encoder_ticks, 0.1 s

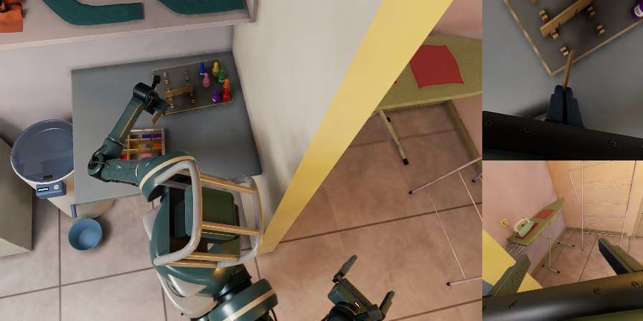R joints 23 66 41 142 -95 90 33, 353 -315 485, 91 24 -33, 24 -97 -5, 110. L joints -46 36 67 110 -121 88 0, 180 624 104, 26 16 -95, 51 -86 0, 3. Torso joints 483. Base. Camera -42 -220 1433, 27 33 -91, 85 -52 6
2312,2803,2517,3665,972,3069,2426,110,1525,2462,2807,3302,672,3054,2046,3,483,0,0,2048

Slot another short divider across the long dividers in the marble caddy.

2311,2802,2518,3665,972,3069,2426,110,1506,2385,2825,3399,626,3082,2164,0,483,0,0,2048
